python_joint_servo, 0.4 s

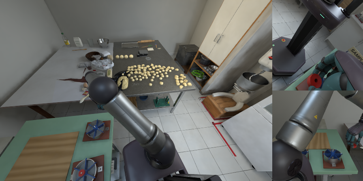R joints -42 49 -22 70 -159 -101 5, 449 241 213, 0 0 -100, -97 -25 0, 23, tips 16 28 124, 22 67 125, 4 65 125, -13 60 122, -27 63 110. Torso joints 752. Base. Camera 17 133 810, 64 -19 -74, -29 -96 0
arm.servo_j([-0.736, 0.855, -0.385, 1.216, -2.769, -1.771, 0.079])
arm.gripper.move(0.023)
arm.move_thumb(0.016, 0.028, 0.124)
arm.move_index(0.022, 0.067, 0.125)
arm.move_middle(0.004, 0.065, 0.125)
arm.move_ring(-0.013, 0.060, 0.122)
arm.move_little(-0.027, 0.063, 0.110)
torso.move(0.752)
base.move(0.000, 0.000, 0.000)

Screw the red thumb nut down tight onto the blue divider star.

arm.servo_j([-0.787, 0.871, -0.402, 1.216, -2.774, -1.765, 0.043])
arm.gripper.move(0.008)
arm.move_thumb(0.018, 0.048, 0.118)
arm.move_index(0.021, 0.053, 0.121)
arm.move_middle(0.004, 0.059, 0.123)
